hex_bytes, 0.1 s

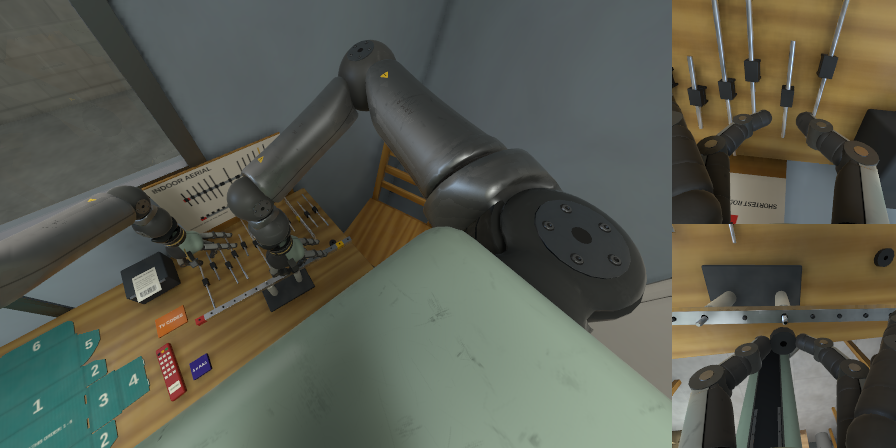R -120 604 243, 4 100 4, 81 -6 59, 22, tips 0 -21 145, 23 95 136, 0 18 147, -23 92 137. L -432 688 304, 5 100 3, -80 6 -60, 23, tips 0 21 145, 23 -100 132, 0 -19 146, -23 -102 129. Base. Camera 760, 0 84 54, 100 0 0

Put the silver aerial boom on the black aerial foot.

8048057FF800800800F25800800800800800800800800800800800800800800800800800800D19800800800800800800800800800800800800800800800
